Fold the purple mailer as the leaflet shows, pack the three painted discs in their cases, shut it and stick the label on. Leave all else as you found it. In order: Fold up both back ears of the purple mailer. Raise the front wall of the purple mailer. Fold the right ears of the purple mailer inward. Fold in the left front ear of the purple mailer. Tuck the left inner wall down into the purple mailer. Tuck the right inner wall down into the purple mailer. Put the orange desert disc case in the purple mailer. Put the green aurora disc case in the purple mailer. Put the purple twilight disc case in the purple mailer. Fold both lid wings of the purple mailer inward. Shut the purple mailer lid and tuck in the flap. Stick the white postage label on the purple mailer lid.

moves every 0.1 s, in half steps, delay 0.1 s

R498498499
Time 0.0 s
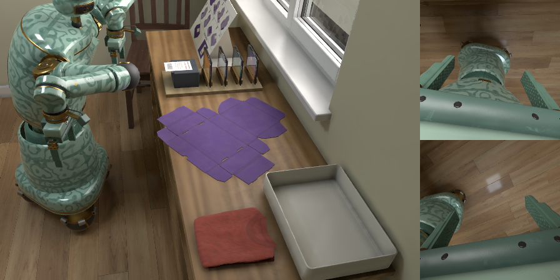C540 R399700470500600500496500400110e436667527 L412706615499600500495500400110e431638684

R498496499 L498496499
R498486501e495488503 L496486501e485476502
R496474501501500498500e491476504 L496474501501500498500e474458503
R494464500e486468506 L496464501e472452504
R496458501e485462508 L498456501e471450506
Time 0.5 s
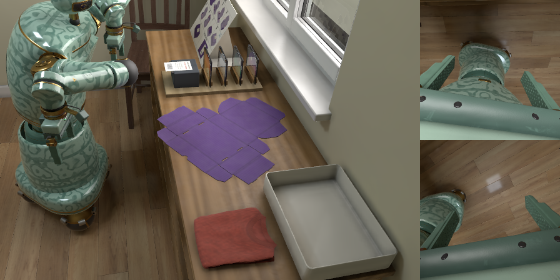C540 R398696470501600500496500400110e435664527 L411702615500600500495500400110e428633684

R499450502e483454510 L498448501e469448508
R500456500e485460508 L498456501e476456505
R498462499e486466506 L498462499e480460503
R498466499e486468506 L500466500e483462501
R498462499499500498500e486466506 L498462499e483460501
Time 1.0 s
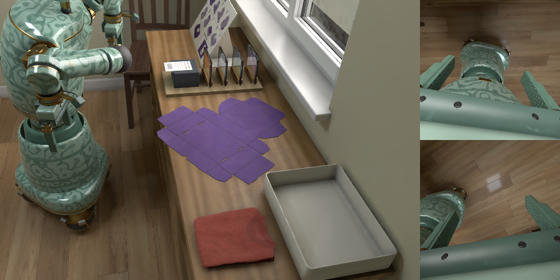C540 R398684470500600500496500400110e431653529 L411690615500600500495500400110e420620685

R500458500e485462508 L498460501e480458503
R499460502500500500500e485464508 L498462501e482460503
R499460502e486464506 L500460500e483460501
R498462499e486464506 L500460500e483460501
R498460499e486464506 L499460502e483460501
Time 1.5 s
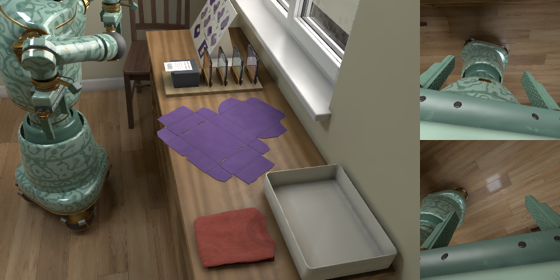C540 R398673470501600500496500400110e427643531 L411679615500600500495500400110e415609686

R500462500e486466506 L500462500e485460502
R500458500e486462506 L500460500e483458501
R500458500e486462504 L500458500e483460501
R500464500e488468505 L498462499e487464501
R500464500e488468505 L500464500e487464501
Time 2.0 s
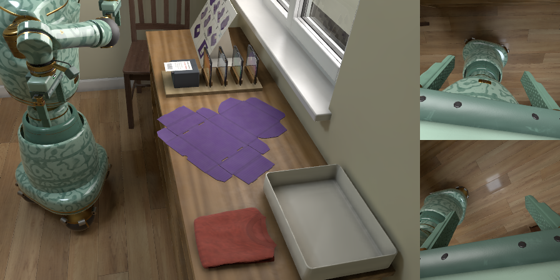C540 R398662470501600500495500400110e423632533 L411668615500600500495500400110e411598686

R500462500e488466505 L500464500e487464501
R500464500e488468505 L499466502e487464501
R500466500e488468505 L499464502e489464501
R500468500499500502500e488470505 L500468500e490464499
R500474500e491478504 L502476501e492468498
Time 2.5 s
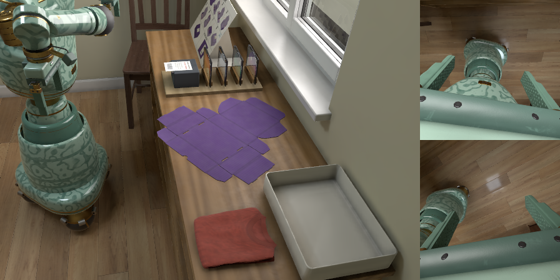C540 R398653470501600500495500400110e419623534 L411658615500600500495500400110e408588686

R502486501 L502488501499500502500e496482499
R502496501 Le500496500
hold
hold
hold
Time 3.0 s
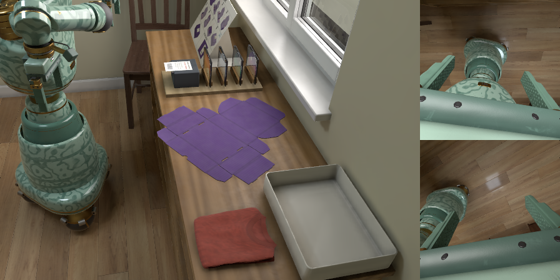C540 R399651470500600500496500400110e418621535 L412656615499600500495499400110e407584685

hold
B500499501
B502495502
B506489505
B509483508
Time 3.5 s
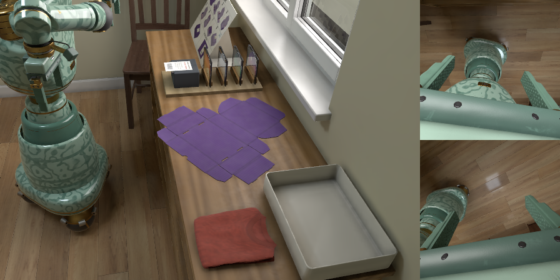C540 R400650470500600499496499400110e419620534 L412656614499600499496499400110e407584685

B512477511
B514472513
B517467516
B519463518
B521459520
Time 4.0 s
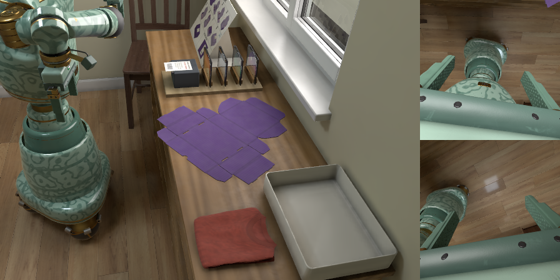C540 R414650458500600499501499400110e429620525 L419656603499600499501499400110e410584675

B523456521
B525453522
B526451523
B526450524
B526449525
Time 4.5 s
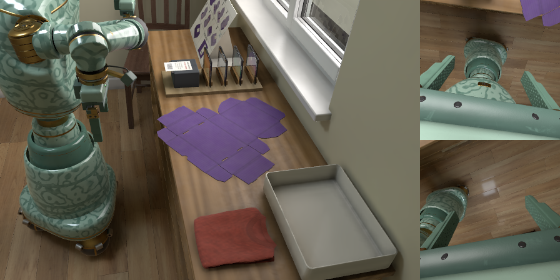C540 R440650440500600500510500400110e448620508 L433656585499600499509499400110e417584656

B526449524
B526451523
B525453523
B524455522
B522457520
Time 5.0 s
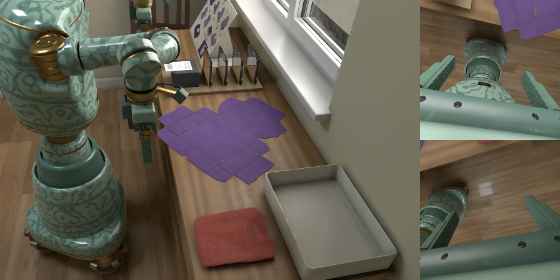C540 R470651424500600500519500402110e471620492 L449656567499600499518500402110e427584637

B520461519
B518465517
B515470514
B512476511
B510481509
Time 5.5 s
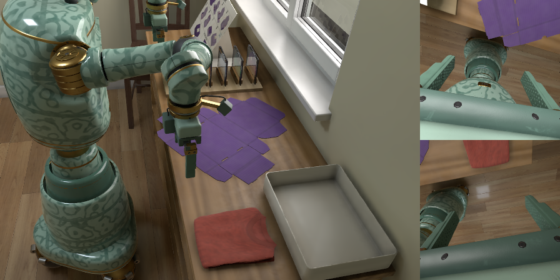C540 R491651414500600500525500403110e490620482 L462656556499600499525500403110e435584623

B507487507
B504493504
hold
hold
hold
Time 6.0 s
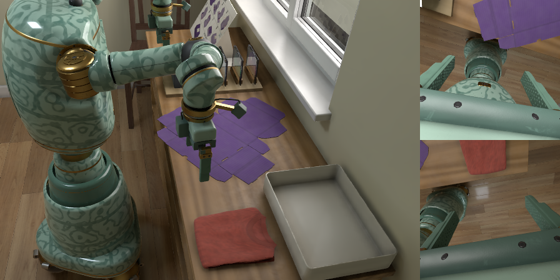C540 R497650412500600500527500404110e496620479 L465656553499600499526499404110e438584619

hold
hold
hold
R495498496498500501500
R491496489495502503500
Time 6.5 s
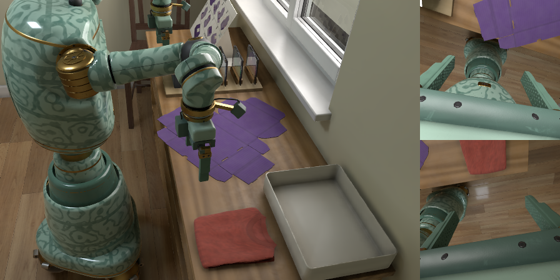C540 R497650412500600499527499404110e495620479 L465656553499600499526499404110e438584619

R487496482491502504500
R482494474488502507500
R476488468483502510500
R469484462478504512500
R467478457473504515500
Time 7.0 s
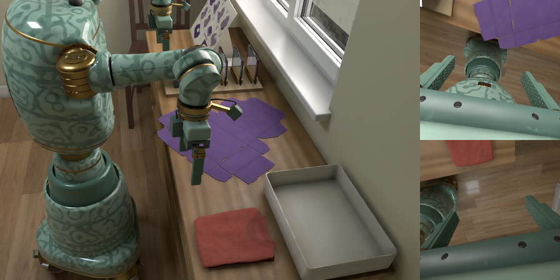C540 R492648405494599487525489404110e496624477 L465656553500600499526499404110e438584619

R464470452470502518500
R460462451465502521500e501556467
R459452453459502526500
R461440455456502529500
R465428461453500532500
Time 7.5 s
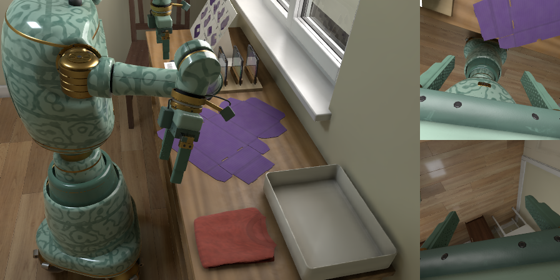C540 R482638392474586456528463411110e497638470 L465656553500600499526499404110e438584619

R473416469450498538500e485572456
R487406482444496542500e479578450
R501400496441494547500e473576451
R519394514439492553500e467574449
R542394535435488558500e459572447
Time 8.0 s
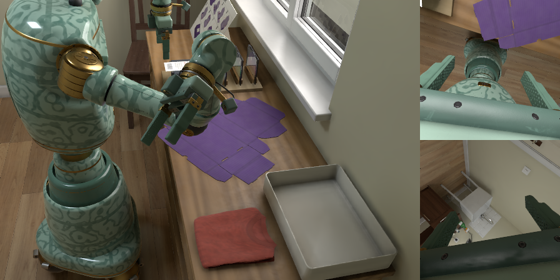C540 R479614387452538421550438439110e492656458 L465656553500600499526499404110e438584619

R569404557434486564500e450570442
R593424581432484570500e443566438
R616452602431482574500e435562436
R638490623429478580500e427554435
R649538640428476585500e421544434
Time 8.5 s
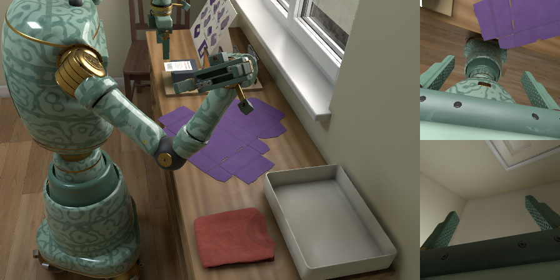C540 R507595413474447419594467491110e475677439 L465656553500600499526499404110e438584619

R653590654426474591500e419534433
R649604663427474587500
R631562660434476571500e483498480
R610514654441478552500e515488504
R595496656445476540500e529484515
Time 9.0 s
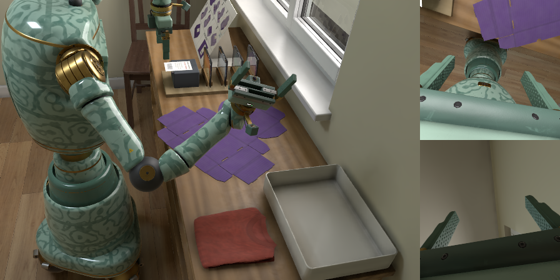C540 R541612452535413465594533511110e464681430 L465656553500600499526499404110e438584619

R585504662443474538500e531482515
R575518667440470537500e531478515
R560530669438468534500e531476515
R545544669437466532500e531474515
R532556663437466530500e530472517
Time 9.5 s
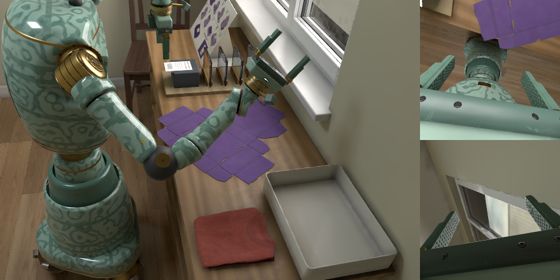C540 R562619502564430531573568502110e475676437 L465656553500600499526499404110e438584619

R521566652437464530500e532468518
R509574636438464528500
R499580618440466529500
R490584601440466527500
R480586584439466524500
